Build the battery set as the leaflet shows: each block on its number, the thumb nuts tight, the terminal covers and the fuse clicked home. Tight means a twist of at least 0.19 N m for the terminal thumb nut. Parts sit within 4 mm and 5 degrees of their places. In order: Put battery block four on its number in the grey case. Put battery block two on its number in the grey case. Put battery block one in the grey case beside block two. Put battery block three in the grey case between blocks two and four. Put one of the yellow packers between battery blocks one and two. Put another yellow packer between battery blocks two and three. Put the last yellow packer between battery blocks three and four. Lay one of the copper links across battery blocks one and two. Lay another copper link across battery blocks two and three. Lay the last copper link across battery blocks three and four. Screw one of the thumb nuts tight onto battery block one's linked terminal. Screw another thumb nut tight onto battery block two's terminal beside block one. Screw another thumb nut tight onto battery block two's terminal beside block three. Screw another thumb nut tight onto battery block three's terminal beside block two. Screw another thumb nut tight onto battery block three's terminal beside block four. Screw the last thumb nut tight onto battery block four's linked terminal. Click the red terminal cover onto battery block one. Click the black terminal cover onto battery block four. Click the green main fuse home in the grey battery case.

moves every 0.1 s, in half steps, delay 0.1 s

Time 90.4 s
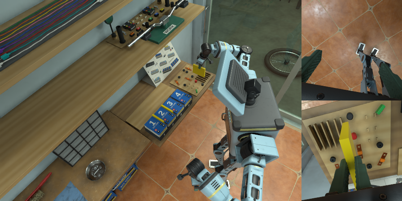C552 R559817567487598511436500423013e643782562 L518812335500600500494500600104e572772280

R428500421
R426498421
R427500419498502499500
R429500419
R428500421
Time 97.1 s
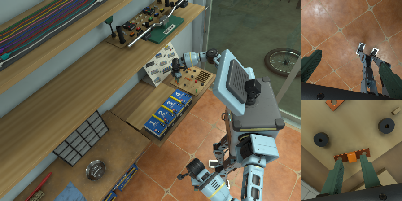C552 R510858575501600500540500408031e583783563 L518812335500600500494500600104e572772280

R500522500e497506497
hold
R500504500
hold
hold
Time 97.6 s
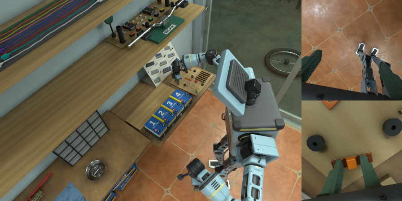C552 R510864575500600500540500408030e582785562 L518812335500600500494500600104e572772280

R500504500500500500470
hold
hold
hold
R500500500
R502480501
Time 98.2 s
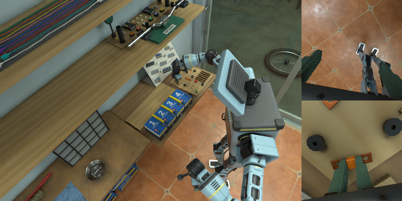C552 R510864575500600501540500408015e582785562 L518812335500600500494500600104e571772280

R502456501
R500444500
R501450498
R500472500
R500492500
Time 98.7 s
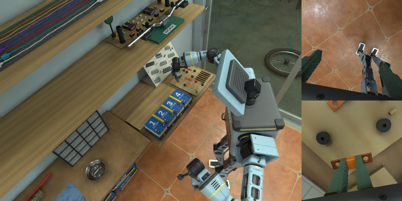C552 R510854575500600500540500408015e584782563 L518812335499600500494500600104e572772280

hold
hold
R495482481500504500500
R490462461500510500500
R484448438500516500500
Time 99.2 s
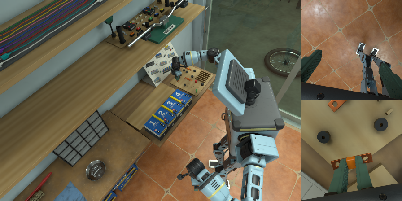C552 R510852573500600500539500408015e584781563 L518812335500600500494500600104e571772280

R482444422500520500500
R479448409498522499500e479480494
R476456404498526499500
R476470400501528498500
R473480396500528500500
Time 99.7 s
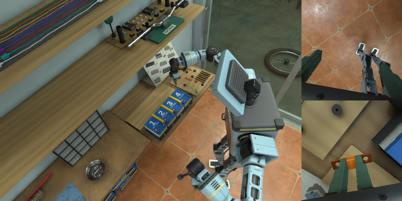C552 R504838552500600500520500402015e580777562 L518813335500600500494500600104e571772280

R473492396498528499500
R475500397498528499500e449494471
R476502395500528500500e446492467
R474500394500528500500
R474504394500528500500
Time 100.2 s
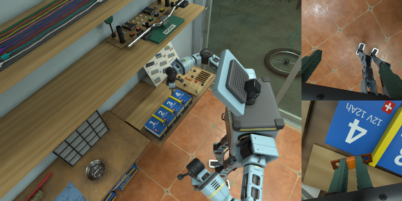C552 R497835523500600500493500400015e567775555 L518812335499600500494500600104e572772280

R474498394499528502500
R475498397500528500500
R474500394498528499500e440494441
R473500396500528500500
R473500396500528500500
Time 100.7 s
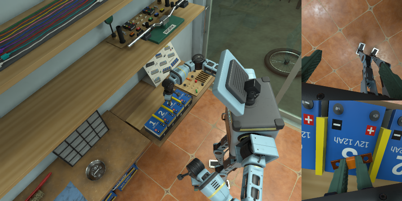C552 R490835497500600500470500405015e550775541 L518812335500600500494500600104e571772280

R474500394500528500500
R474500394499528502500
R473500396499528502500e456496417
R476500400500526500500
R479498418500522500500
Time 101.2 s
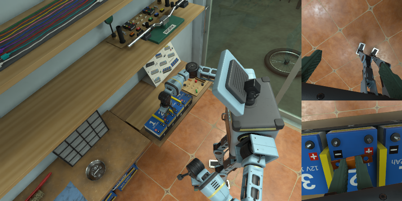C552 R482836465500600500443500417015e535775520 L518812335500600500494500600104e571772280

R485500440499516502500
R492500471499508502500
hold
hold
hold
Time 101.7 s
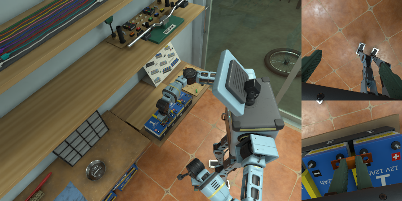C552 R479836452500600500434500425015e531776508 L518812335500600500494500600104e571772280

R500508500
R499518497500502500500
R500522500
R500520500
R500518500
